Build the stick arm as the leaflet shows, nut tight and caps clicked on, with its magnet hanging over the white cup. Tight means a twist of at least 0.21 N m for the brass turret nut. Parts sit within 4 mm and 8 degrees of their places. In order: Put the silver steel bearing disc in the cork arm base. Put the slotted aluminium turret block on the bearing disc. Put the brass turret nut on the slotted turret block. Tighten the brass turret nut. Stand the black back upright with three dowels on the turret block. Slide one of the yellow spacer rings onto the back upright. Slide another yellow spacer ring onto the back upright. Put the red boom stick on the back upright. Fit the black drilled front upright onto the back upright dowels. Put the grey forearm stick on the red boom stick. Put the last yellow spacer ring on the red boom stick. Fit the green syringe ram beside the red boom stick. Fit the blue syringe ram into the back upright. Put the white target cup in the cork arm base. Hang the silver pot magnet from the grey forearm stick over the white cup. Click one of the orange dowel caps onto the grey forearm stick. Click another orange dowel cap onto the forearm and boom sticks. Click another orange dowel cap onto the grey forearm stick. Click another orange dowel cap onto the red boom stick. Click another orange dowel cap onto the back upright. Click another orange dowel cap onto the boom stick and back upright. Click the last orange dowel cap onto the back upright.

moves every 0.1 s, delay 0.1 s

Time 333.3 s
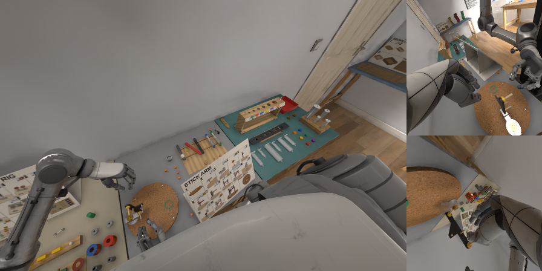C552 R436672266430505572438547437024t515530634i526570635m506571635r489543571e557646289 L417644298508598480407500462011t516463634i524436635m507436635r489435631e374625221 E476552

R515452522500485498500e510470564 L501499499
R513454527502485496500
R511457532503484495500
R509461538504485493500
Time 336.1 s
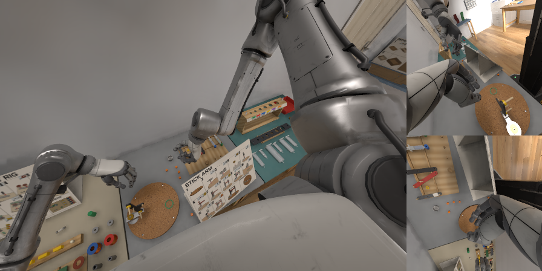C552 R469633330417554515546580463024t515530634i526570635m506571635r489543571e540517356 L418642298508598480407500463011t516463634i524436635m507436635r489435631e373624219 E476552

L498500497501500500500 B495502556
L500499497 B496503553
B497502542
B498501524
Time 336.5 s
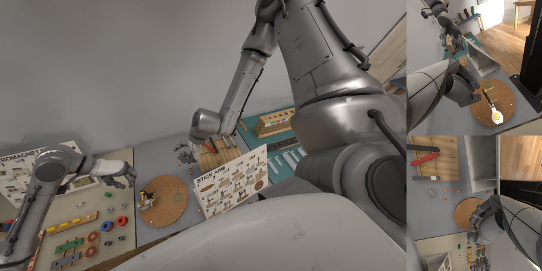C552 R469633330418555515547580463024t515530634i526570635m506571635r489543571e543517357 L418642298508598481407500463011t516463634i524436635m507436635r489435631e374624222 E476552

hold
hold
hold
hold
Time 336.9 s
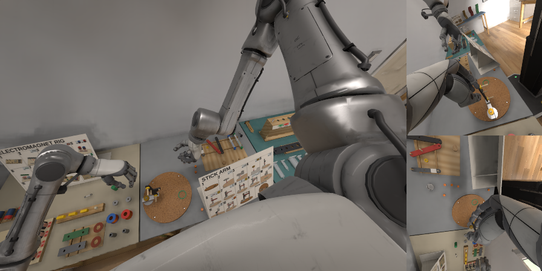C552 R469633330418555515547580463024t515530634i526570635m506571635r489543571e543517356 L418642298508598481407500463011t516463634i524436635m507436635r489435631e374624222 E476552

hold
R500500502498508502500t500498500i500503500m500503500
R500501508496515504500t499496500i500504500m500504500
R501502514496518504500
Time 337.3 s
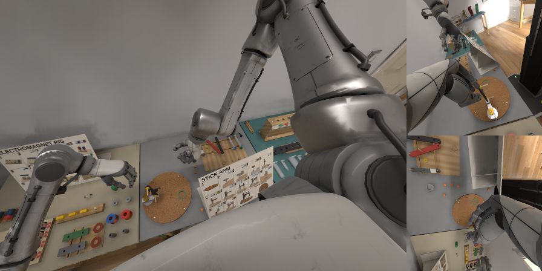C552 R469633331418554518544580460025t515530634i526571635m506571635r489543571e545518357 L418642298508598481407500463011t516463634i524436635m507436635r489435631e374624222 E476552

R501503518496519503500
R500503520496520503500
R498503521496519503500
R498503524496519502500
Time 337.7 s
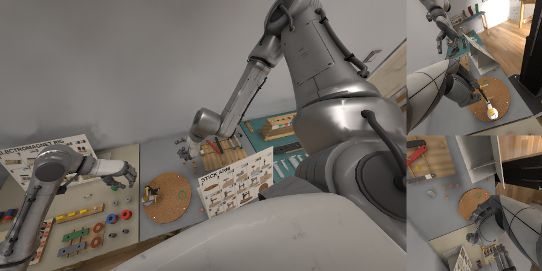C552 R469635340424552539524579443032t515527634i526574635m506574635r489543571e554527359 L418642298508598481407500463011t516463634i524436635m507436635r489435631e374624222 E476552

R498503525496519502500
R499503526496519502500
R499503527497519501500
R498503528497519501500
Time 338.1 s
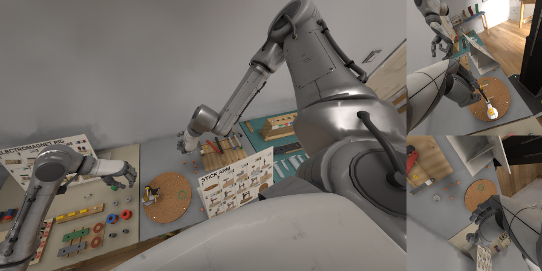C552 R468637351435553554507575435032t515526634i526574635m506574635r489543571e557530359 L418642298508598481407500463011t516463634i524436635m507436635r489435631e374624222 E476552

R497503528496519501500
R497503528496518501500
R498503527496519501500
R499502526497519502500
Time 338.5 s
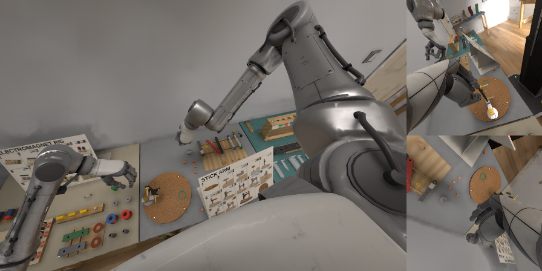C552 R468638364451556567488571431032t515526634i526574635m506574635r489543571e556533360 L418642298508598481407500463011t516463634i524436635m507436635r489435631e374624222 E476552

R499502524497519502500
R499502522497519502500
R499501520497519502500
R500501519497519503500
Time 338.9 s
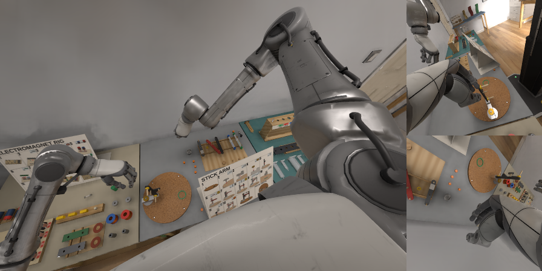C552 R468640376471559575466567434032t515526634i526574635m506574635r489543571e555536360 L418642298508598481407500463011t516463634i524436635m507436635r489435631e374624222 E476552

R501500518497519503500
R502500515497519503500
R502500514498519504500
R502500513498518504500
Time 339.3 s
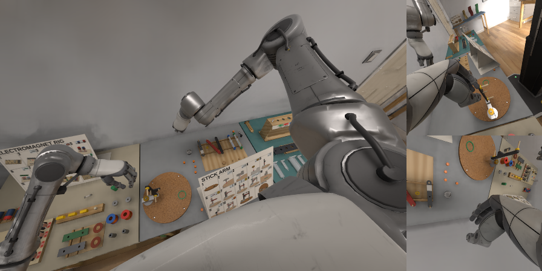C552 R469641384490562578446562443032t515526634i526574635m506574635r489543571e555539361 L418642298508598481407500463011t516463634i524436635m507436635r489435631e374624222 E476552

R503500512498518504500
R503499511499519504500
R503499510499519504500
R503499508499518505500
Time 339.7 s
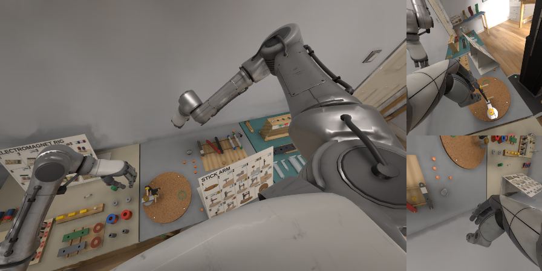C552 R470641390509565576428557459032t515526634i526574635m506574635r489543571e555544361 L418642298508598481407500463011t516463634i524436635m507436635r489435631e374624221 E476552

R504499507499519505500
R505498507499519505500e498508500
R504498506499519505500e496505501
R505499504499518505500e498507500
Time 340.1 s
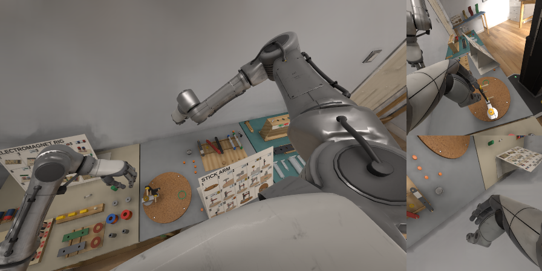C552 R472641393525568569416551480032t515526634i526574635m506574635r489543571e555548361 L418642298508598481407500463011t516463634i524436635m507436635r489435631e374624221 E476552

R505498503500518505500
R506497503500519505500
R506498502500519505500
R506498501500518505500
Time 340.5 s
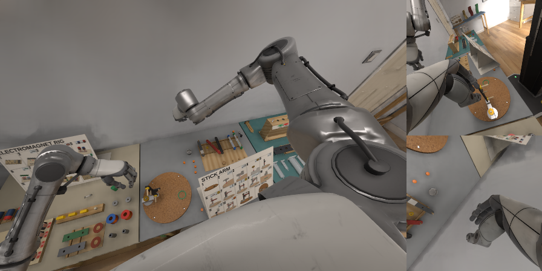C552 R475641395538571560410544504032t515526634i526574635m506574635r489543571e556551361 L418642298508598481407500463011t516463634i524436635m507436635r489435631e374624221 E476552

R506497501500517505500
R505498500500511503500
hold
hold
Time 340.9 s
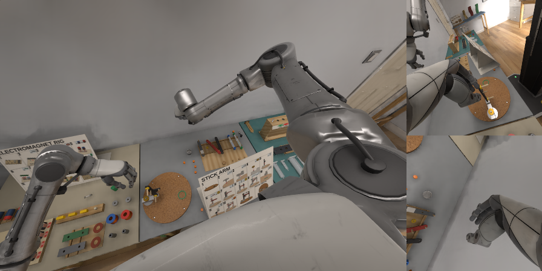C552 R477641395546574549411538525032t515526634i526574635m506574635r489543571e556554361 L418642298508598481407500463011t516463634i524436635m507436635r489435631e374624221 E476552

hold
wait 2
R499499499
hold
hold
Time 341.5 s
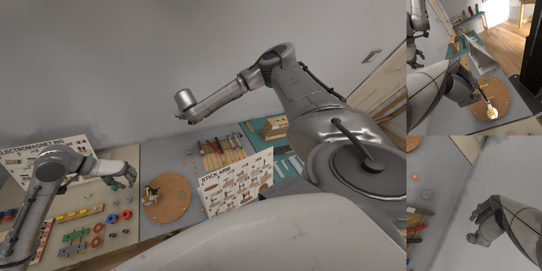C552 R477641395546574549411538525032t515526634i526574635m506574635r489543571e556554361 L418642298508598481407500463011t516463634i524436635m507436635r489435631e374624221 E476552

hold
R504498500501508502500
R507498500501516504500
R508499500500518506500e498506500
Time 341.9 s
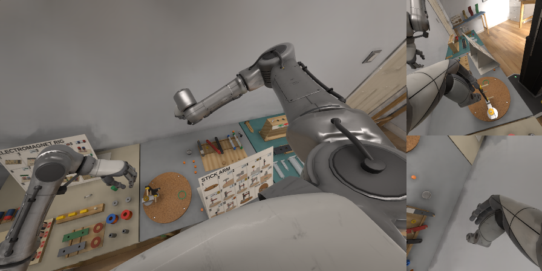C552 R478640395548574546413536533032t515526634i526574635m506574635r489543571e556556361 L418642298508598481407500463011t516463634i524436635m507436635r489435631e374624221 E476552

R508500500500518506500
R508500500501519505500
R508501499501519505500
R508501499501519506500
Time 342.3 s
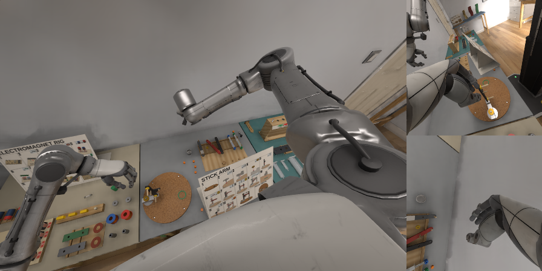C552 R481641395552578534421530553032t515526634i526574635m506574635r489543571e556557361 L418642298508598481407500463011t516463634i524436635m507436635r489435631e374624221 E476552

R509503500501518506500
R510504500502518505500
R511505499502519505500e500509499
R510505500502519506500e500508499
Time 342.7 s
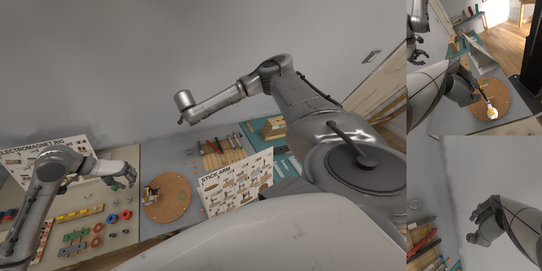C552 R485642395553582521436523574032t515526634i526574635m506574635r489543571e557562360 L418642298508598481407500463011t516463634i524436635m507436635r489435631e374624221 E476552

R510507500502518506500e499509499
R511509499502518505500e500512498
R511510499503518505500
R512510499503518506500
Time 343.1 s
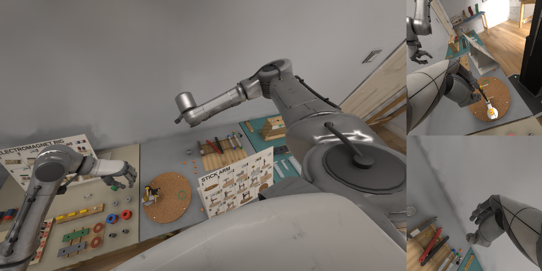C552 R489646394550586508458516589032t515526634i526574635m506574635r489543571e558565359 L418642298508598481407500463011t516463634i524436635m507436635r489435631e374624221 E476552

R513513498503518506500
R513515498503518505500
R513516498504518505500
R514518498504518506500e501516496
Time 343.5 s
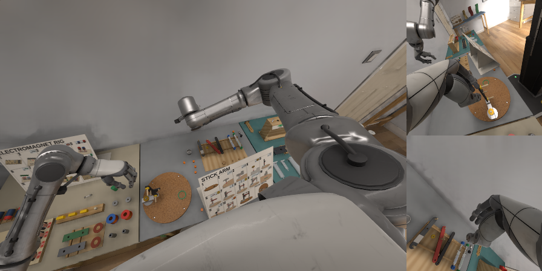C552 R493652394543590499482509598032t515526634i526574635m506574635r489543571e560572358 L418642298508598481407500463011t516463634i524436635m507436635r489435631e374624221 E476552

R514521498504518506500
R514523498505518505500
R515525497505518505500
R516527496505518505500
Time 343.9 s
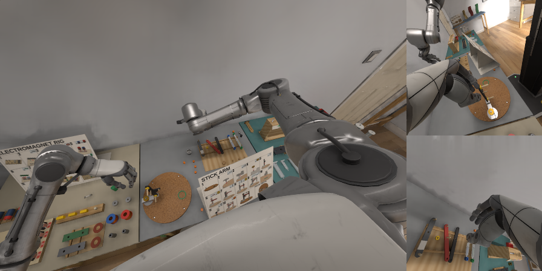C552 R499661393534594494509503600032t515526634i526574635m506574635r489543571e562580355 L418642298508598481407500463011t516463634i524436635m507436635r489435631e374624221 E476552

R516528496506518505500
R515529497506518505500e500522491
R515529497505517506500e500520491
R514528497504517506500
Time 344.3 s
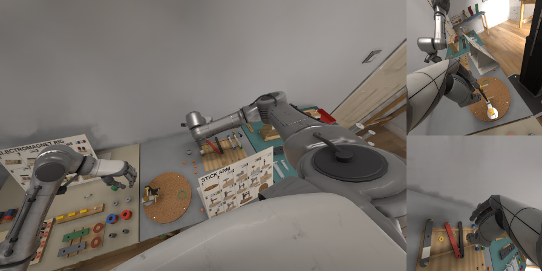C552 R505673392525597494536497593032t515526634i526574635m506574635r489543571e563590351 L418642298508598481407500463011t516463634i524436635m507436635r489435631e374624222 E476552

R514528497504518506500
R513528497504518506500
R512527497504518506500
R511527497504518506500e496519490
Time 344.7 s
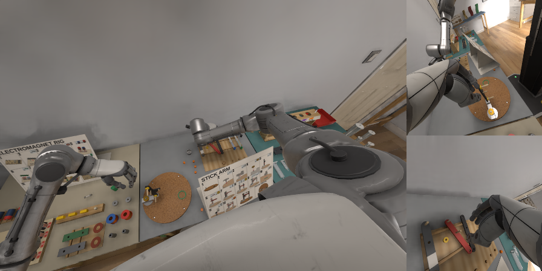C552 R511688391513599494562496578032t515526634i526574635m506574635r489543571e564602345 L418642298508598481407500463011t516463634i524436635m507436635r489435631e374624222 E476552

R508527497503517506500e494517491
R505527499502512505500e491516491
R502526499501507503500
R501516499
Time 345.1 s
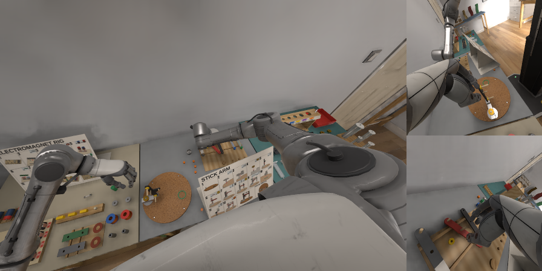C552 R513698391505600495577499564032t515526634i526574635m506574635r489543571e562607342 L418642298508598481407500463011t516463634i524436635m507436635r489435631e374624222 E476552

R501505498
hold
R501499499
hold
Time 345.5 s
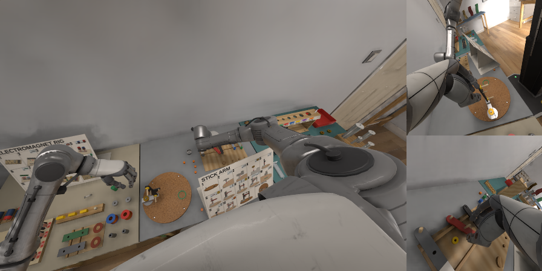C552 R513703391504600496579500562032t515526634i526574635m506574635r489543571e560609341 L418642298508598481407500463011t516463634i524436635m507436635r489435631e374624222 E476552

hold
R500506499
R501512499500500501500
R501513499
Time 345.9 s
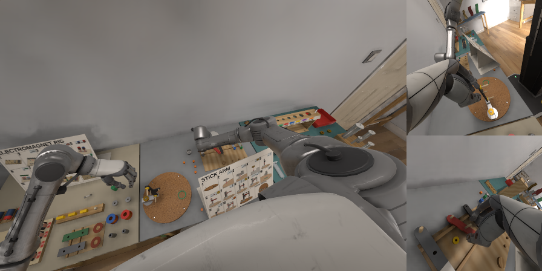C552 R513705391504600496579500562032t515526634i526574635m506574635r489543571e560610340 L418642298508598481407500463011t516463634i524436635m507436635r489435631e374624222 E476552

R501511499
R501509499
R500507499
R500504499
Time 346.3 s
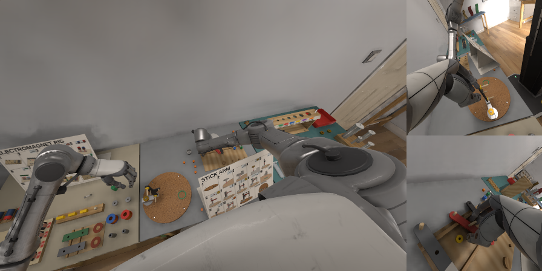C552 R513710391503600496579500562032t515526634i526574635m506574635r489543571e558613339 L418642298508598481407500463011t516463634i524436635m507436635r489435631e374624222 E476552

hold
hold
Rt500503500i500499500m500499500
Rt501506500i500496500m500496500
hold
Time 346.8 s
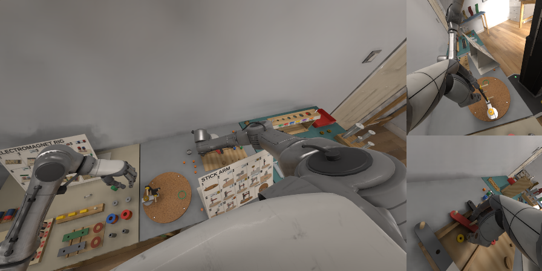C552 R513710391503600496579500562028t515529634i526573635m506574635r489543571e557613338 L418642298508598481407500463011t516463634i524436635m507436635r489435631e374624222 E476552

Rt501505500i500496500m500496500
Rt501504500i500496500m500496500
Rt501504500i500496500m500496500
Rt501504500i500496500m500496500
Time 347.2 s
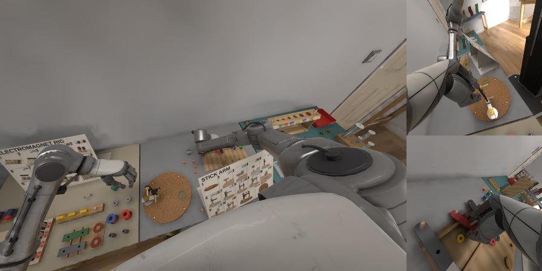C552 R513710391503600496579500562019t516534634i526569635m506569635r489543571e557613338 L418642298508598481407500463011t516463634i524436635m507436635r489435631e374624222 E476552

Rt500500499i500499500m501500500
Rt501509497i499496498m500497498r500500499
Rt502519494i498491497m500492497r500500497
Rt503525491i498488496m499489495
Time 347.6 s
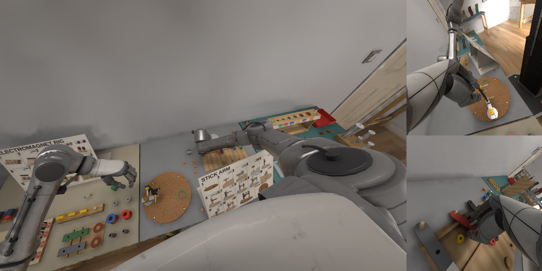C552 R513710391503600496579500562017t516535634i526567635m507568635r489543571e557613338 L418642298508598481407500463011t516463634i524436635m507436635r489435631e374624222 E476552

Rt502524491r500500497
Rt502523491i498487496m499489495r500500497
Rt502523491r500500497
Rt502523492r500500497
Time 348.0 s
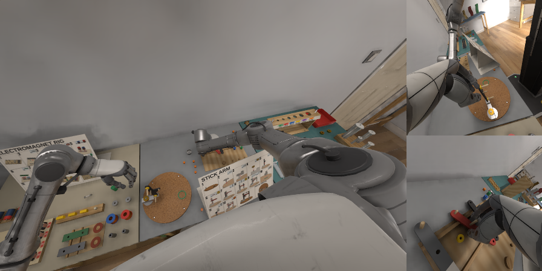C552 R513710391503600496579500562014t516537634i525567635m507567635r489543566e557613338 L418642298508598481407500463011t516463634i524436635m507436635r489435631e374624222 E476552

Rt502523492r500501497
Rt502523492r500501497
R501498499t502523491r500501497
R501495499t502523491r500501498
